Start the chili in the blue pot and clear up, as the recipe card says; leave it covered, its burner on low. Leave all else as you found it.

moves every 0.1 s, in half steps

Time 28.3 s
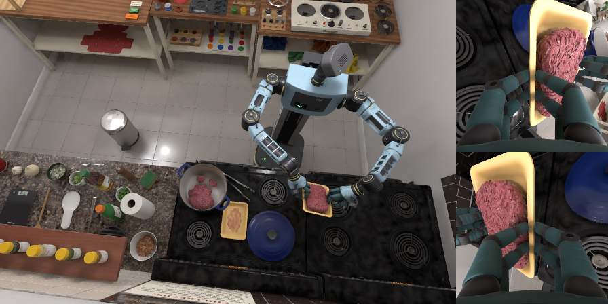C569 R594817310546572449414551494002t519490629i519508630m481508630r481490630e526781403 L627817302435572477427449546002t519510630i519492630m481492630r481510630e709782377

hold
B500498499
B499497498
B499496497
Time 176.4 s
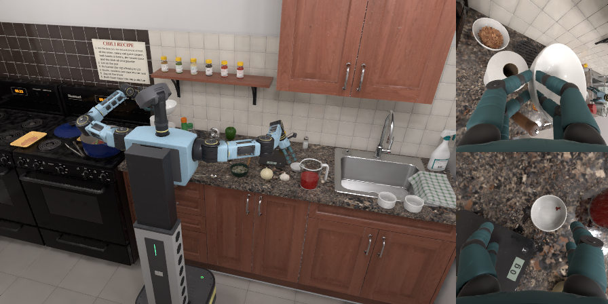C530 R587766697541591510521501402112t519434631i519566631m481566631r481434631e543707618 L381707746554568550582446484000t518508630i519495629m481492629r481506630e305701667

R367492563506448494500
R367494563506448494500
R366494562506446494500
R366494565506446494500
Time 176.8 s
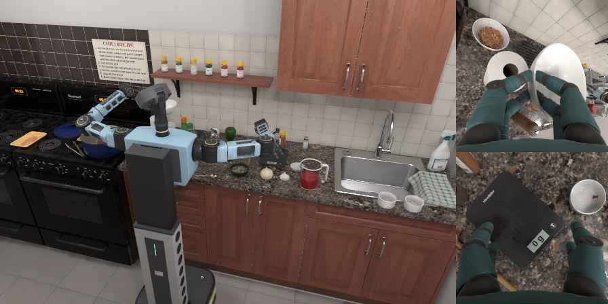C530 R565764709539589525550503413112t519434631i519566631m481566631r481434631e543707619 L381707746554568550582446484000t518508630i519495629m481492629r481506630e305701667

R367492563506446494500
R369492564508448495500
R370492563508448495500
R369492564508448495500e478498552
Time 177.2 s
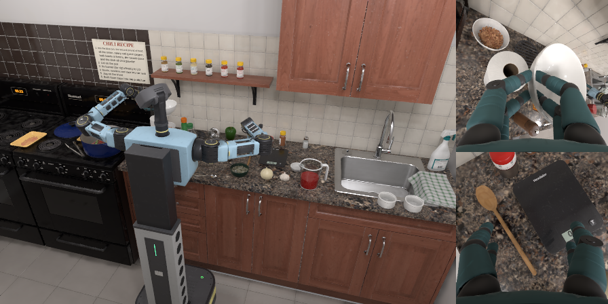C530 R542763721532586540574503433112t519434631i519566631m481566631r481434631e541708624 L381707746554568550582446484000t518508630i519495629m481492629r481506630e305701667

R370492563506448494500
R372490564506448494500
R376492561506450494500
R395492552505458496500
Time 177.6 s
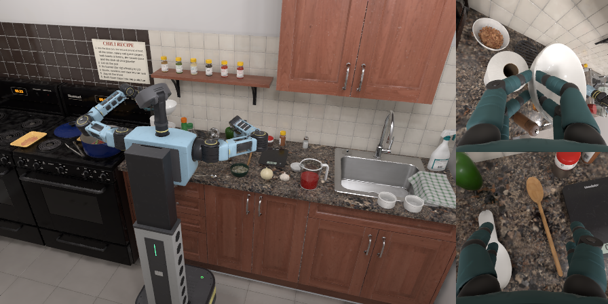C530 R520762733522584550591501459112t519434631i519566631m481566631r481434631e536708634 L381707746554568550582446484000t518508630i519495629m481492629r481506630e305701667

R419494538505466496500
R454496519
hold
R497498498502498501500
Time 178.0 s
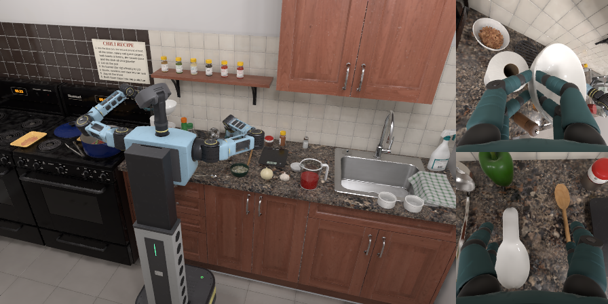C530 R509761738516582555596499472112t519434631i519566631m481566631r481434631e533708639 L381707747554568550582445484000t518508630i519495629m481492629r481506630e304701667

hold
hold
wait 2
R502500497
R504500498
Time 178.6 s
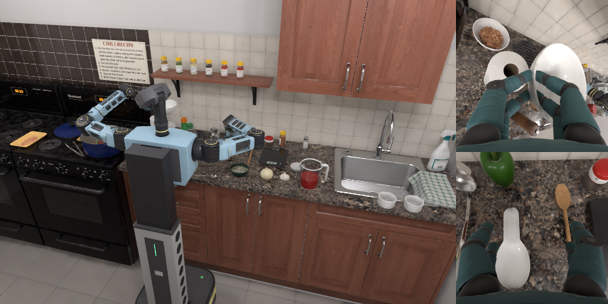C530 R509761738516582555596500473112t519434631i519566631m481566631r481434631e533708639 L381707746554568550582445484000t518508630i519495629m481492629r481506630e304701667

hold
hold
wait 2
Rt500495498i500505498m500505498r500495498
Rt500485493i500514493m500514493r500486493
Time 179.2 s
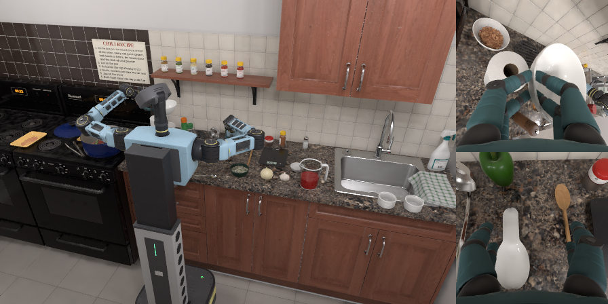C530 R509761738516582555596500473112t519433630i519567631m481567631r481433630e533708639 L381707746554568550582445484000t518508630i519495629m481492629r481506630e304701667

Rt500477487i500523486m500523486r500477487
Rt500478485i500524484m500523484r500476485
Rt500486488i500517487m500517487r500483487
Rr500491492
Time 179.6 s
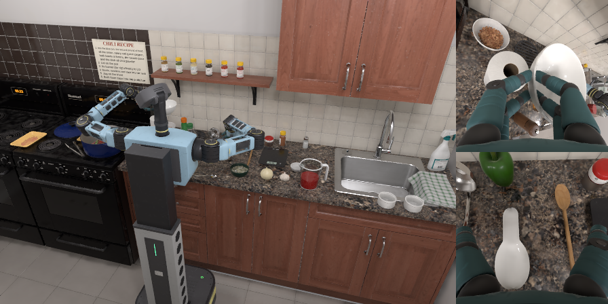C530 R509761738516582555596500473112t519408615i519591616m481590616r481409616e533708639 L381707746554568550582445484000t518508630i519495629m481492629r481506630e304701667

Rt500497497
hold
B500501499
Lt500477487r501464471 B498505492
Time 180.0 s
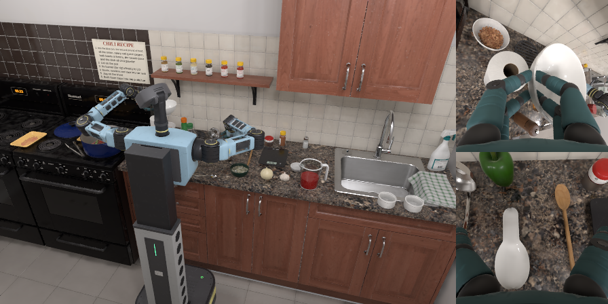C530 R509761738516582555596500473112t519406613i519594613m481594613r481405613e533708639 L381707746554568550582445484000t518508630i519495629m481492629r481506630e304701667

B494513479
B489523464
L494498494 B485533450
B482541439
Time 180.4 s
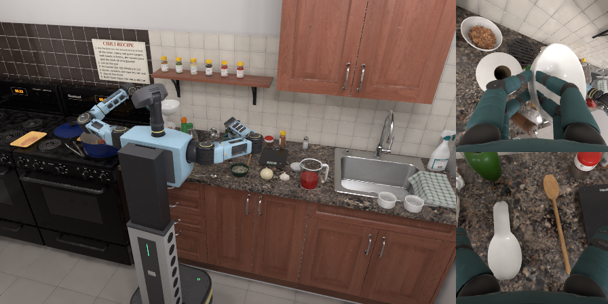C530 R513761728520582553593500464112t519406613i519594613m481594613r481405613e527708626 L387707748558568545581446477000t517508630i519496629m481492629r481506630e302701675

B480547430
B479550425
L500500500499500497500 B479551423
B480549425
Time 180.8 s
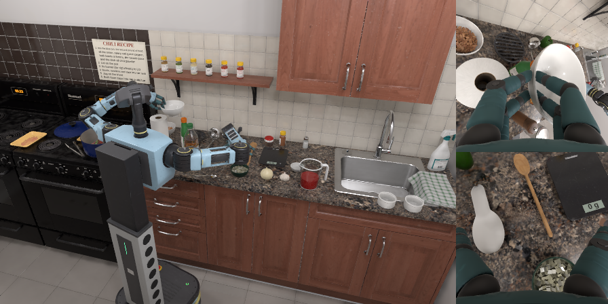C530 R515761703531582548584500445112t519406613i519594613m481594613r481405613e509708601 L396707749567567531574445461000t517508630i519496629m481492629r481506630e299701695

B482546431
B484540439
B486532451
L502496497 B489523464
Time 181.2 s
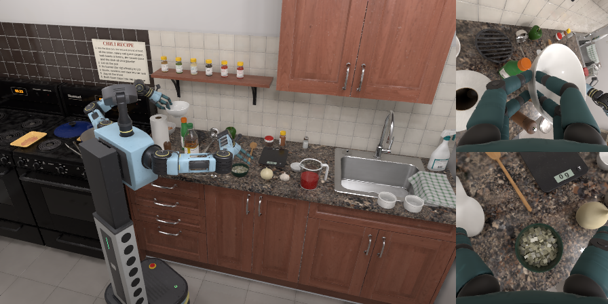C530 R514761682539582542573500431112t519406613i519594613m481594613r481405613e490708582 L404708749572567519565445448000t517508630i519496629m481492629r481506630e300701713

B494513480
hold
hold
hold
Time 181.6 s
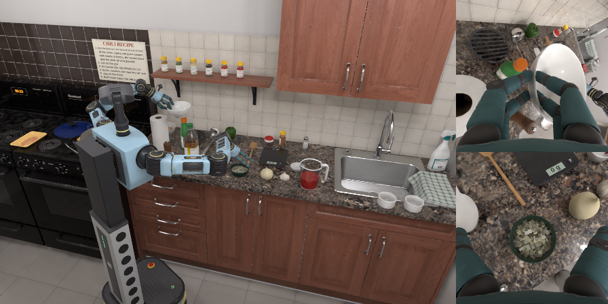C530 R514761678541582540570500429112t519406613i519594613m481594613r481405613e486709579 L407707748572567516564445446000t517508630i519496629m481492629r481506630e301701717

hold
hold
hold
hold
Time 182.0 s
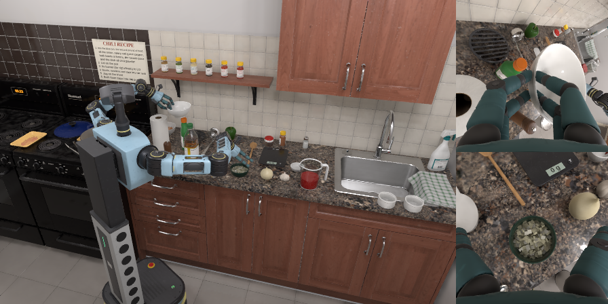C530 R513761678541582540570500429112t519406613i519594613m481594613r481405613e486708579 L406707748572567516564445446000t517508630i519496629m481492629r481506630e300701716

hold
hold
Rt500512508i500488508m500488508r500512508
R498500496t500513509i500487509m500487509r500514509
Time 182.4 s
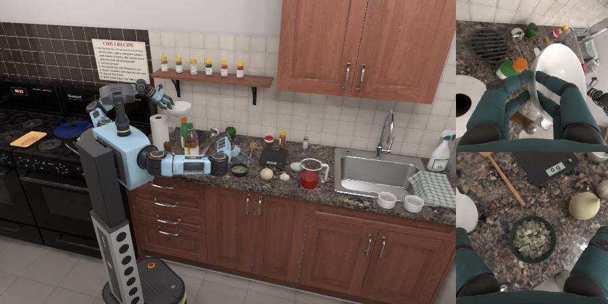C530 R514761678541582540570500429112t519408615i519592615m481592614r481407614e486708579 L407707748572567516564445446000t517508630i519496629m481492629r481506630e300701716

Rt500513509m500488508r500513509
Rt500512507i500491505m500488507r500512508
Ri500491505m500491506r500505503
Rt500505503m500497502r500506503
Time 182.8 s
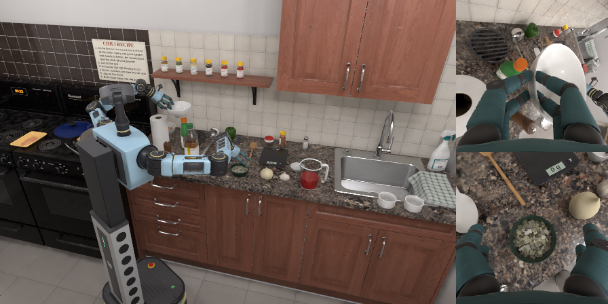C530 R513761678541582540570500429112t519424625i519579624m481578624r481422624e486709579 L407707748572567516564445446000t517508630i519496629m481492629r481506630e300701716

Ri500494503m500496502r500505503
R498504496i500498501r500503502
R499528495t500505502i500491504m500488505r500509504
R499558495t500501500i500500501m500499500r500500501
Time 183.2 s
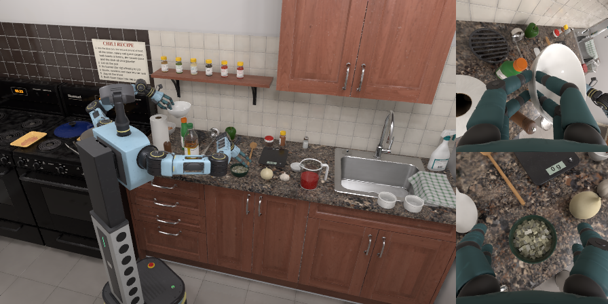C530 R513763678541582540570500429112t519427627i519573627m481573627r481427627e486709579 L407707748572567516564445446000t517508630i519496629m481492629r481506630e300701716

R500582496t500499500i500501500m500501500r500499500
R500590496
R499572497
R499548497r500499499
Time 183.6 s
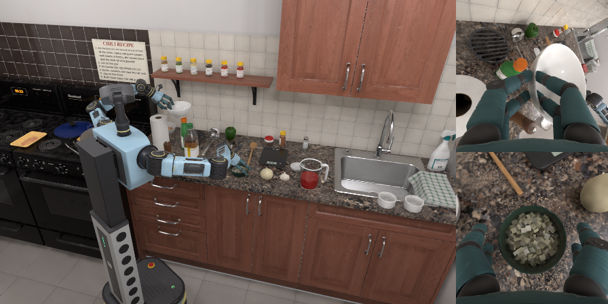C530 R514777677541582540570500429112t519426627i519574627m481574627r481427627e485715581 L407707748572567516564445446000t517508630i519496629m481492629r481506630e300701716

R498524496
hold
hold
R499498497t500507504i500494503m500495503r500505503
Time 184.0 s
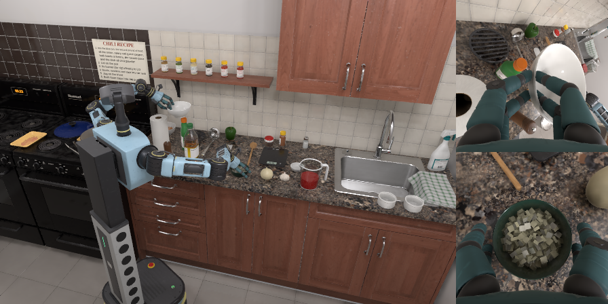C530 R513780677541582540570500429112t519426627i519574627m481574627r481426626e484716581 L407707748572567516564445446000t517508630i519496629m481492629r481506630e300701716

hold
Rt500507504m500495503r500505503
Rt500507502i500496503m500495503r500505503
Rt500507501i500496502m500495502r500505502
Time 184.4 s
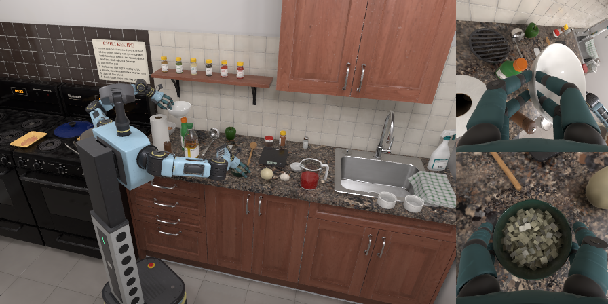C530 R514780677541582540570500429112t519433631i519569629m481569630r481431629e484716581 L407707748572567516564445446000t517508630i519496629m481492629r481506630e300701716

Ri500496501m500494501r500505501
Rt500504499i500494500m500495500r500505500
Rt500498500i500495500m500495500r500506500 Lt502477487
Ri500499500m500495500r500506500
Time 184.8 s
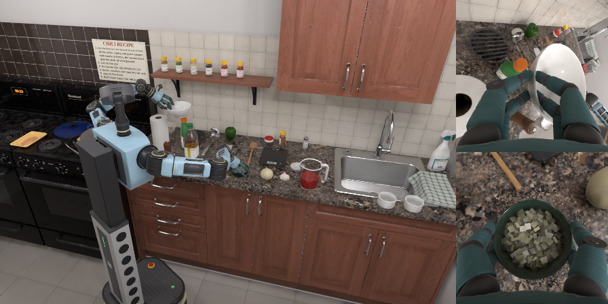C530 R514780678541582540570500429109t519438631i519563631m481562631r481438631e484716581 L407707748572567516564445446000t517508630i519496629m481492629r481506630e300701716

Rm500495500r500506500
Rt500506501i500491502m500493502r500508502
Rt500519503i500472504m500475503r500526503
Rt500530503i500454501m500457500r500543500
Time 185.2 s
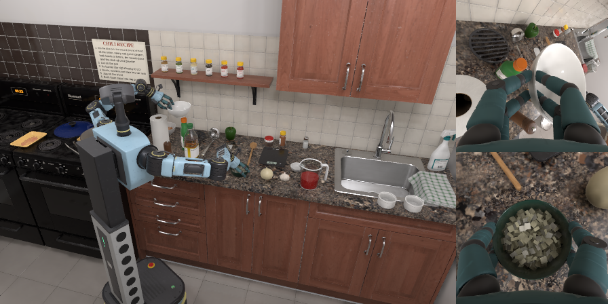C530 R513780677541582540570500429105t519440632i519561631m481558632r481444631e484716581 L407707748572567516564445446000t518508630i519496629m481492629r481506630e300701716

Rt500533502i500448498m500450497r500549497
hold
Ri500448498
Rm500452498r500546497
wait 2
R501490498503500499500 L516490481
R501478498 L536482463500498500500
